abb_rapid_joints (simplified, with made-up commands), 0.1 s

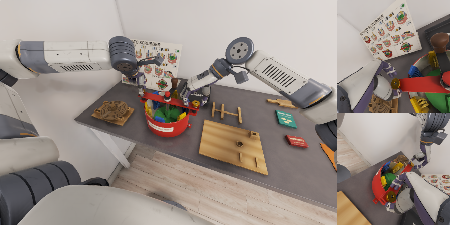R joints 89 20 -74 87 111 -77 -39, 493 47 159, 0 0 -100, -28 96 0, 43, tips 15 15 125, 24 74 125, 6 74 125, -10 40 66, -22 39 59. L joints 129 63 -118 124 71 -83 86, 500 297 160, 0 0 -100, -90 -44 0, 41, tips 16 -17 125, 24 -72 126, 7 -73 125, -10 -40 66, -21 -39 60. Torso joints 625. Base. Camera 125 27 477, 64 23 -73, 34 -94 0
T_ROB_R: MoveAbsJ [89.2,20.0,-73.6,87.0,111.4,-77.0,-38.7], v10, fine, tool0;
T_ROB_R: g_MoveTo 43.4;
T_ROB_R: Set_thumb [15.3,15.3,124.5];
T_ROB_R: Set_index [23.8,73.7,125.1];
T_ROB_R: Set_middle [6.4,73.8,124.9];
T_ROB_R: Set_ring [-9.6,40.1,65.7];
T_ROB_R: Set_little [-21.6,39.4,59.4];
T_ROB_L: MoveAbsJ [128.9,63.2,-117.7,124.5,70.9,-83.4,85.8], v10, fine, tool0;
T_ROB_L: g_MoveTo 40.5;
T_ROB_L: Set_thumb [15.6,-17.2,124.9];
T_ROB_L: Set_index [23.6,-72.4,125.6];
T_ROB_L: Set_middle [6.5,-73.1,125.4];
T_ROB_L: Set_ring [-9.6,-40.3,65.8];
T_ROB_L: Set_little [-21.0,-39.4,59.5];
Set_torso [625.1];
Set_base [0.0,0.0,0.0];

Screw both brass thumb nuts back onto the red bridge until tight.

T_ROB_R: MoveAbsJ [89.1,21.9,-73.7,88.4,110.7,-76.1,-36.9], v80, fine, tool0;
T_ROB_R: g_MoveTo 9.4;
T_ROB_R: Set_thumb [17.3,43.3,118.5];
T_ROB_R: Set_index [22.8,61.7,123.1];
T_ROB_R: Set_middle [5.4,61.8,121.9];
T_ROB_R: Set_ring [-9.6,40.1,62.7];
T_ROB_R: Set_little [-20.6,39.4,57.4];
T_ROB_L: MoveAbsJ [130.1,64.3,-118.7,126.3,71.0,-82.3,84.3], v80, fine, tool0;
T_ROB_L: g_MoveTo 10.2;
T_ROB_L: Set_thumb [16.6,-42.2,118.9];
T_ROB_L: Set_index [22.6,-60.4,122.6];
T_ROB_L: Set_middle [5.5,-62.1,121.4];
T_ROB_L: Set_ring [-9.6,-40.3,62.8];
T_ROB_L: Set_little [-21.1,-39.4,57.4];
Set_torso [627.7];
